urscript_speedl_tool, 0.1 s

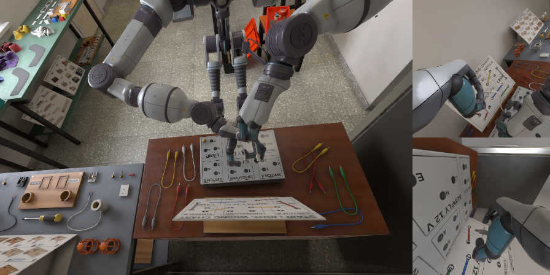R 49 674 254, 13 50 -85, 99 -6 12, 28, tips 24 25 134, 25 91 135, 9 54 93. L 49 479 267, -8 98 -16, 47 18 86, 0, tips 24 -48 134, 28 -64 136, 9 -56 79. Base. Camera 799, -14 86 49, 99 16 0

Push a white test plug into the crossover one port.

speedl(in_tool([0.020, -0.006, -0.035, 0.00, 0.00, 0.00]), a=5) # right
rq_move(196) # right
set_thumb([0.000, 0.000, 0.000]) # right
set_index([0.000, 0.000, 0.000]) # right
set_middle([0.000, 0.000, 0.000]) # right
speedl(in_tool([0.000, 0.000, 0.000, 0.00, 0.00, 0.00]), a=5) # left
rq_move(255) # left
set_thumb([0.000, 0.000, 0.000]) # left
set_index([0.000, 0.000, 0.000]) # left
set_middle([0.000, 0.000, 0.000]) # left
set_base([0.000, 0.000, 0.00])
